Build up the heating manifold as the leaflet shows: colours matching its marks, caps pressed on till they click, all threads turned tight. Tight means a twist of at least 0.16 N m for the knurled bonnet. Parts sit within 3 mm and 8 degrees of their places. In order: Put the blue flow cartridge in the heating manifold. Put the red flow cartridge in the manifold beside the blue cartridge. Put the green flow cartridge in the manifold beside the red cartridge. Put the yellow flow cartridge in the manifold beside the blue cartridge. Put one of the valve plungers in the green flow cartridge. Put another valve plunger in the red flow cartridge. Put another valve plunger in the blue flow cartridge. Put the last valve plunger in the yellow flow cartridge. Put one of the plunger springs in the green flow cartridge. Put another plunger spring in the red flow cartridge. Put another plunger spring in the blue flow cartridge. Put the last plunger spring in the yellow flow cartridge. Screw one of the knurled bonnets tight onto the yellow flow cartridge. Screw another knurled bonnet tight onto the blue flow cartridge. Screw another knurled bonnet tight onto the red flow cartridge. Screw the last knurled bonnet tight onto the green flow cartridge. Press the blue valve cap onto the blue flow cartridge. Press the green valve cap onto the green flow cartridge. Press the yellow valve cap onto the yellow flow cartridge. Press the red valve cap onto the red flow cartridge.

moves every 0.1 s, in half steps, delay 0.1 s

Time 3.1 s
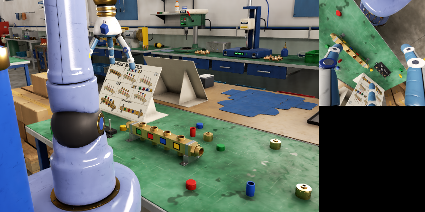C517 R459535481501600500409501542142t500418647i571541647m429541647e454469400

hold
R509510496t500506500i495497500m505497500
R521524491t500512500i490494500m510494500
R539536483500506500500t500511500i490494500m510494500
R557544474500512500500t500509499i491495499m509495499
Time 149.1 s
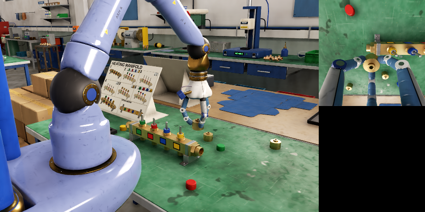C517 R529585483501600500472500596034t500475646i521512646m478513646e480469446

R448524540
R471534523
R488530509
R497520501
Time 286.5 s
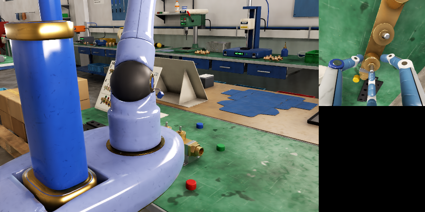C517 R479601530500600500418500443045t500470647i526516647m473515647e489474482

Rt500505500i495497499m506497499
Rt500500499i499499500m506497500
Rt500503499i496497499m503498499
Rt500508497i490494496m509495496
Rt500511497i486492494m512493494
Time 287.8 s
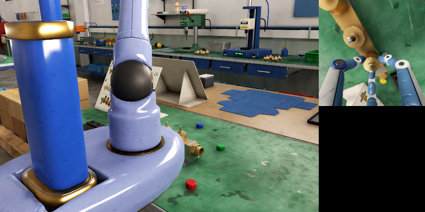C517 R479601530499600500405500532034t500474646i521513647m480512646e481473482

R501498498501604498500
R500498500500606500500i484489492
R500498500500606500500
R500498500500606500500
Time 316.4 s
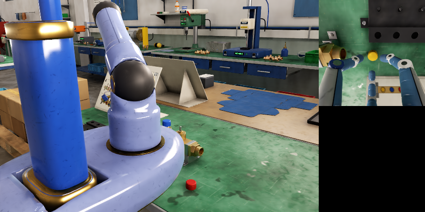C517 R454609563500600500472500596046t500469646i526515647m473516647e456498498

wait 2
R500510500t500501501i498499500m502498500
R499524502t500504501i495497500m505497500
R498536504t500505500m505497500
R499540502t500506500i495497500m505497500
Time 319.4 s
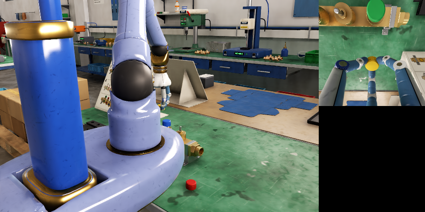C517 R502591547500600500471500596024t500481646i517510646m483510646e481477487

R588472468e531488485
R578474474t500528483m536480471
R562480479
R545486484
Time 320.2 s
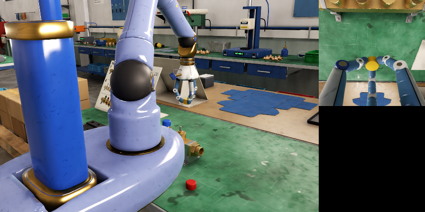C517 R527583538500600500471500596024t500481646i518510646m483511646e491474482

B499500500
B492500500
B480500500
B466500500
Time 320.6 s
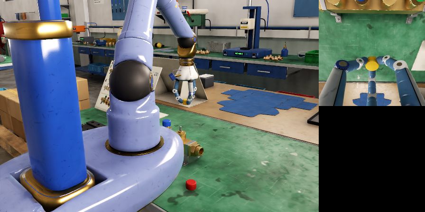C517 R526583536500600499471501596024t500481646i518510646m483511646e490474481

B455500501
B446500501
B442501500
B441501500
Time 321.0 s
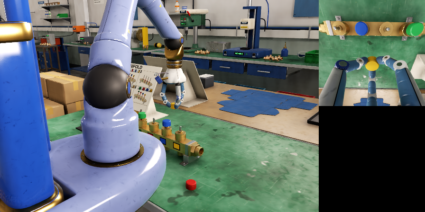C517 R511583521500600500471500596024t500481646i518510646m483511646e477474468

B445500501
B453500501
B463500500
B476500500
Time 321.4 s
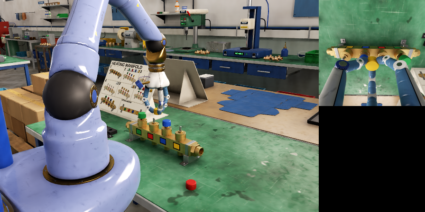C517 R495583505500600500471500596024t500481646i518510646m483511646e461474451

hold
hold
R506502501
R518500492
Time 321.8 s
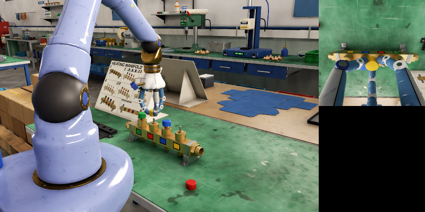C517 R493583503500600500471500596024t500481646i518510646m483511646e457474447

R538500484
R563502480
R580504475
R582506471
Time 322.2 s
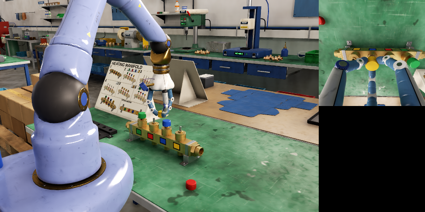C517 R503583499500600500471500596024t500481646i518510646m483511646e461474446

R573510474
R552514480
R532518488500502500500
R515514494
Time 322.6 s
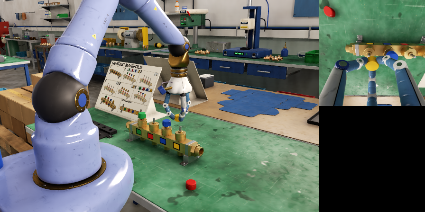C517 R516586494500600500471500596024t500481646i518510646m483511646e469477447

R505508498501500498500
R500504500
hold
hold
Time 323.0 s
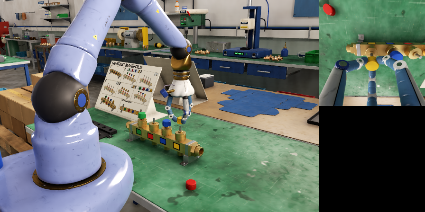C517 R518588494500600500472500596024t500481646i518510646m483511646e471478447

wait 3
R498498499
hold
Rt500528484i463480470
hold
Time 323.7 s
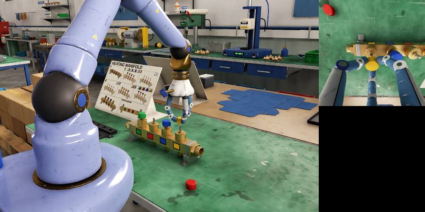C517 R517588494500600500472500596024t500481646i518510646m483511646e470478447

hold
R498502495
R496502491
R498500492
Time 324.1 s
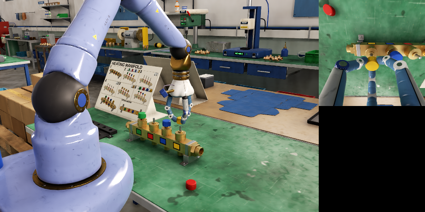C517 R517588493500600500472500596024t500481646i517511646m483511646e470478447

R498500495
hold
hold
hold
R500500500
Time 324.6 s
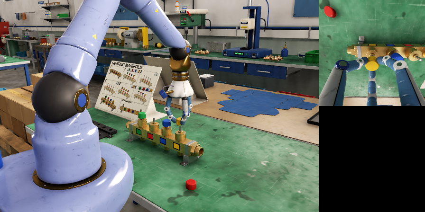C517 R517588492500600500472500596024t500481646i517511646m483511646e470477446

R500504500
R500508500
R500510500
R500510500
R500510500
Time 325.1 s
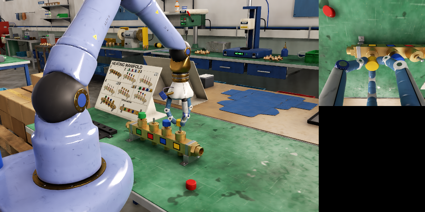C517 R517590492500600500472500596024t500481646i517511646m483511646e471478447

R501510498
R501510498
R500510500
R500510500
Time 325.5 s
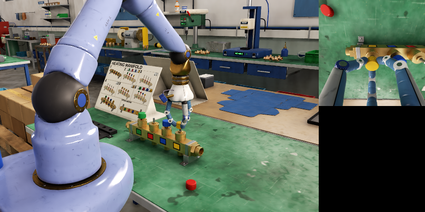C517 R517592492500600500472500596024t500481646i517511646m483511646e471479448

R500508500
R500508500
R500508500
hold
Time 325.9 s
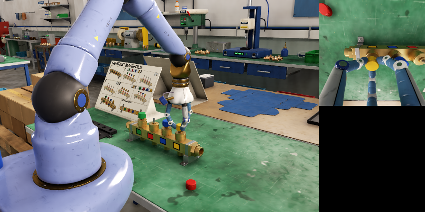C517 R517594492500600500472500596024t500481646i517511646m483511646e472480449

hold
R500500500
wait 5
R499506497
R499512497i464479470
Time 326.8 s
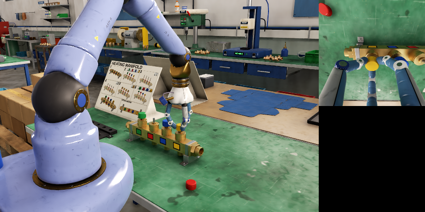C517 R517594492500600500472500596024t500481646i517511646m483510646e472480449

R500516500
R500520500
R498522499t500529482i465479472m535479472
hold
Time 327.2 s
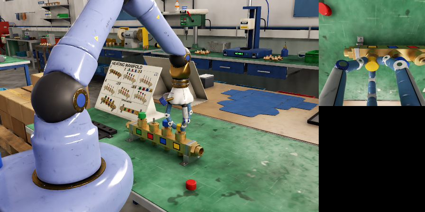C517 R517594492501600501472500596024t500481646i517510645m483510645e472480449

R498514499
R501508498
R501504498
R498500499
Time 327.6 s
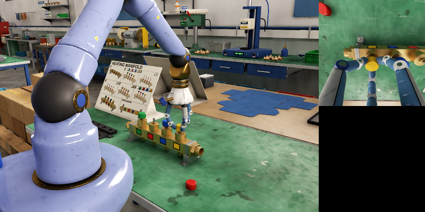C517 R517594492501600500472500596024t500481645i517510645m483510646e472480449

R498500499
hold
hold
R500498500
R500494500
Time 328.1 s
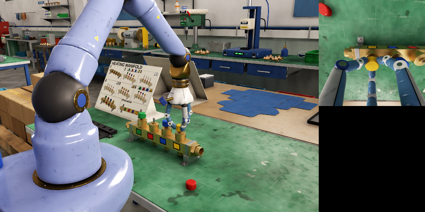C517 R517594492501600500472500596024t500481645i517510646m483510646e472480449

R500490500
R500490500
R500500500
hold
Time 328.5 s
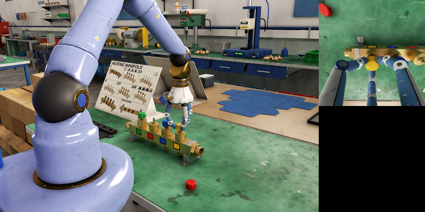C517 R517594492500600500472500596024t500481645i518510646m483510646e472479448

hold
hold
hold
hold
R501498498t500520490i475485484m525485484
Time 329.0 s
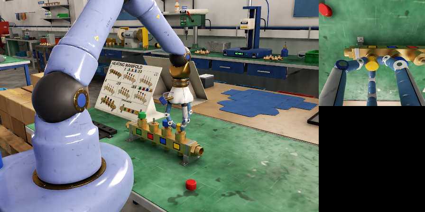C517 R517594492500600500472500596024t500481645i518510646m483510646e472479448

R501496498t500505498i493496497m507496497
R500494500t500499500i501500500m499500500
R500492500t500499500i501500500m499500500
R500484500t500499500i501500500m499500500
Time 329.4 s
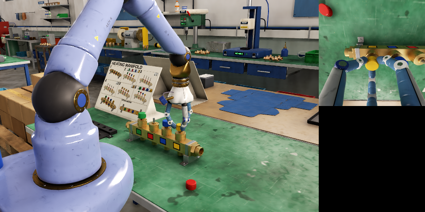C517 R517593492500600500472500596027t500479646i519511646m481511646e472479448

R500474496t500499499i501501499m499501499
R500462484t500493499i505503499m495503499
R502456467t500492500i506504500m493504500
R504472438
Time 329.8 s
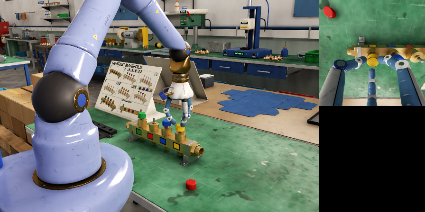C517 R517588491501600500472500596033t500476646i521512646m479512646e471476445

R505494412t500497501
R505512398
R505522394i501500500
R505526394
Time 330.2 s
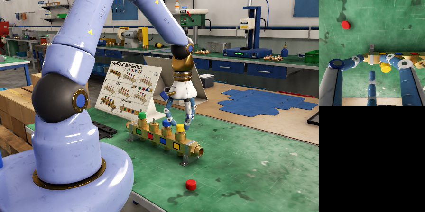C517 R518586474501600501472500596045t500469646i526515646m474515646e470469435

R505528394
R505538398
R506550410
R505562437
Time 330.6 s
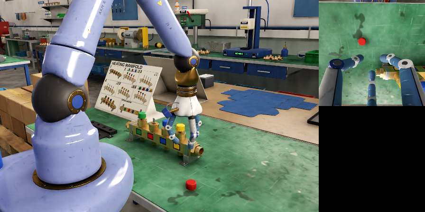C517 R519593451500600501471499596045t500469647i527515646m474515646e474466427

R503566465
R500556484e538530523
R498538495e523524520
R498522499
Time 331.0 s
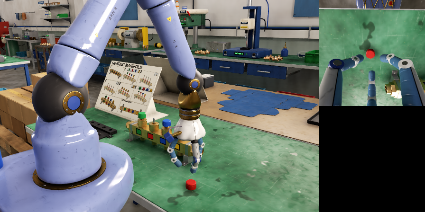C517 R520606441500600500471500596045t500469647i527515646m474515646e484471429

R500510500
R500504500
hold
hold
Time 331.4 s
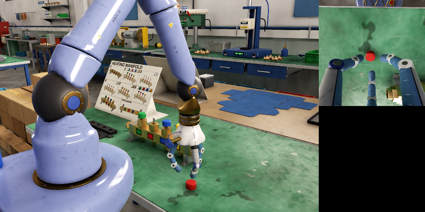C517 R519609441500600500471500596045t500469647i527515646m474515646e486473430

hold
hold
R503510499t500503500i498499500m501499500
R505524498t500505500i496498500m503498500
R507536499t500505500
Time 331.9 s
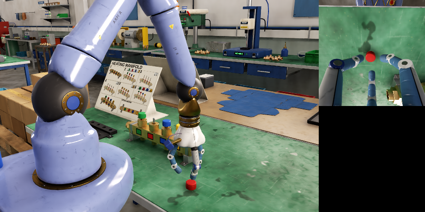C517 R520611441500600500472500596043t500471647i526515646m474515646e487474431

R504540500499500502500t500505500i496498500m503498500
R504536500t500505500i496498500m503498500
R502530501t500505500i496498500m503498500
R500518500t500505500i496498500m503498500
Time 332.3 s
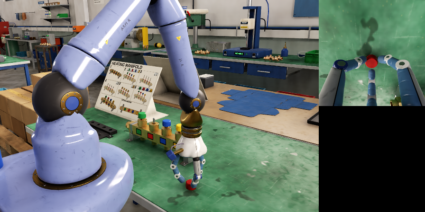C517 R521619441499600499472500596032t500478647i521512646m478513646e493480433

R501508498t500505500i496498500m504498500
R500502500t500505498i494496498m506497498
Rt500516492i479488488m520488489
Rt500526484i468481476m532481477
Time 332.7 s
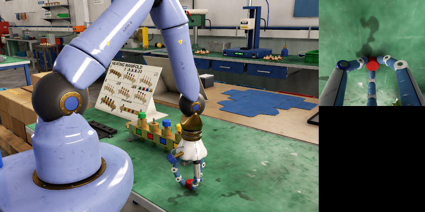C517 R521621441500600500472500596027t500481647i519511647m480512646e495482433

R500498500t500528482i465480472m535480473
R499488502
R495478509
R487470520
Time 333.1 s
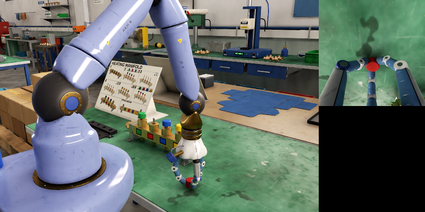C517 R521619442500600500472500596024t500483645i517511645m480511645e495481433

R479462534
R469458554
R462456566
R456456576500500500500
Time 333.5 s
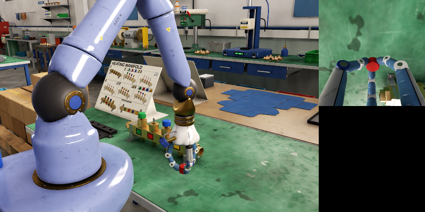C517 R515611451500600500472500596024t500483645i517511645m480511645e485476436

R454456580
R454458580
R453458582e439490517
R451458582e442494514
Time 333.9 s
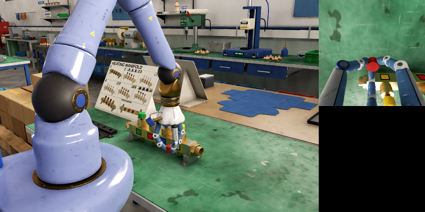C517 R505602468500600499472501596024t500483645i517511645m480511645e471472440

R451458582e450496512
R453458582e458498511
R456458581e464500512
R465456586t500526484m536481473
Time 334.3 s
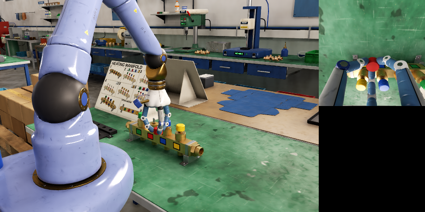C517 R495592486500600499472501596024t500483645i517511645m480511645e459471443

R477458588
R491458593
R500464591
R504486580
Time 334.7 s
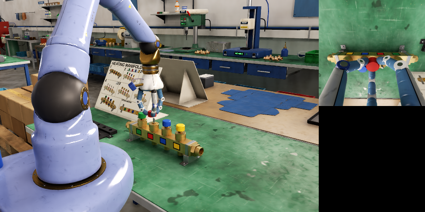C517 R491583505500600499472501596024t500483645i517511645m481511645e455474448

R505512562
R503526536
R503530515
R501520503
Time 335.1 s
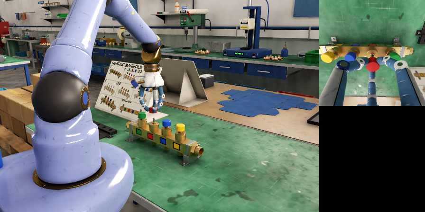C517 R492585517500600499472501596024t500483645i517511645m481511645e456482456

R501510498
R501504498
hold
hold
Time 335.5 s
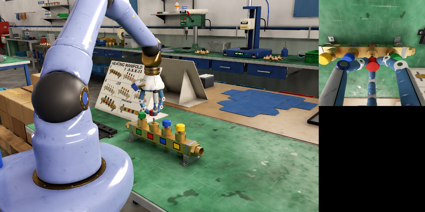C517 R492588517500600499472500596024t500483645i517511645m481511645e457483457

hold
hold
hold
hold
R502500501
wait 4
R501504498
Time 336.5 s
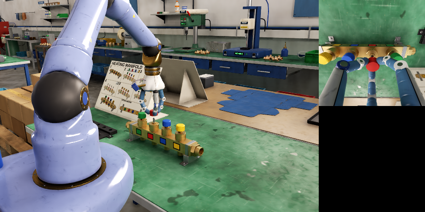C517 R492588517500600500472500596024t500483645i517511645m481511645e457483457

R501508498503500499500
R501510498
R499510497500500500500
R500512500
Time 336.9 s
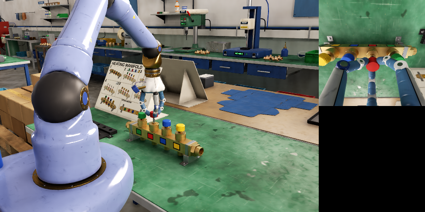C517 R492590516500600501472499596024t500483645i517511645m481511645e457483457

R500512500
R500510500
R500510500t500525485m536482473
R500510500
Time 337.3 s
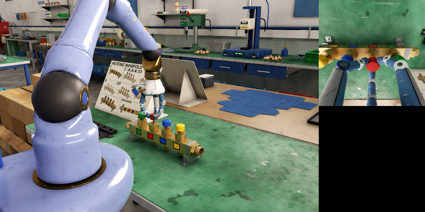C517 R492592517500600500472500596024t500483645i517511645m481511645e458485458

R500510500
R498510499
R500508500
hold
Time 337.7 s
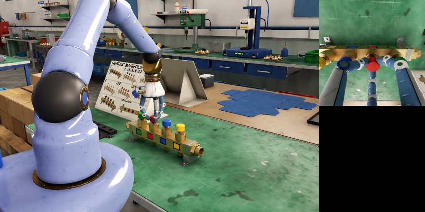C517 R492594517500600500472500596024t500483645i518511645m481512645e458486459

hold
R500508500
R500512500
R500518500
R500522500
